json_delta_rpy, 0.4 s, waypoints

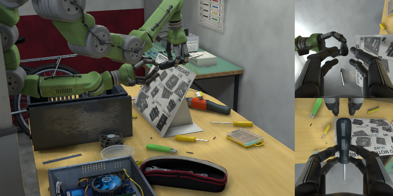R 652 -17 322, 18 10 -98, 21 97 14, 20, tips 18 -17 146, 18 19 146, -18 20 146, -18 -19 146. L 551 9 305, 96 -25 14, 17 11 -98, 30, tips 18 23 147, 18 -22 146, -18 -22 146, -18 22 146. Base. Camera -385 -1315 759, 53 78 -34, 82 -57 -2

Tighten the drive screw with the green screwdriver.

{"right": {"position": {"x": 0.7, "y": -0.3, "z": -0.2}, "rotation": {"roll": 0.0, "pitch": 0.1, "yaw": 0.0}, "grip": 0.04, "thumb": {"thumb_x": 0.2, "thumb_y": 26.5, "thumb_z": -13.3}, "index": {"index_x": 1.0, "index_y": -36.9, "index_z": -20.9}, "middle": {"middle_x": 1.0, "middle_y": -36.9, "middle_z": -20.0}, "ring": {"ring_x": 1.0, "ring_y": 35.0, "ring_z": -18.0}}, "left": {"position": {"x": 47.7, "y": -12.9, "z": 8.8}, "rotation": {"roll": 0.3, "pitch": 1.1, "yaw": 0.5}, "grip": 0.24, "thumb": {"thumb_x": 0.0, "thumb_y": 0.8, "thumb_z": -0.2}, "index": {"index_x": 0.0, "index_y": -0.3, "index_z": 0.1}, "middle": {"middle_x": 0.0, "middle_y": -0.2, "middle_z": 0.1}, "ring": {"ring_x": 0.0, "ring_y": 0.2, "ring_z": 0.1}}, "base": {"forward": -0.1, "left": 0.0, "turn_left": 0.0}}
